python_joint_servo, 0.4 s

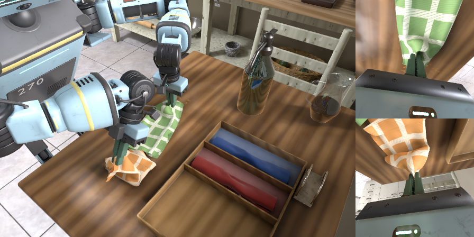R joints 132 4 -96 76 88 -115 -22, 545 -73 864, 0 -50 -86, 100 1 0, 3. L joints 135 51 -104 115 -88 85 159, 479 249 802, -1 6 -100, -99 -10 0, 2. Torso joints 283. Base. Camera 933 -313 1446, -43 56 -71, 80 60 0
right.servo_j([2.302, 0.079, -1.669, 1.324, 1.528, -2.013, -0.382])
right.gripper.move(0.003)
left.servo_j([2.350, 0.894, -1.809, 2.001, -1.533, 1.487, 2.768])
left.gripper.move(0.002)
torso.move(0.283)
base.move(0.000, 0.000, 0.000)

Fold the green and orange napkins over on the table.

right.servo_j([2.289, 0.172, -1.667, 1.448, 1.528, -2.013, -0.344])
right.gripper.move(0.000)
left.servo_j([2.321, 0.839, -1.792, 2.034, -1.542, 1.482, 2.858])
left.gripper.move(0.005)
torso.move(0.287)
base.move(0.011, 0.026, 0.000)
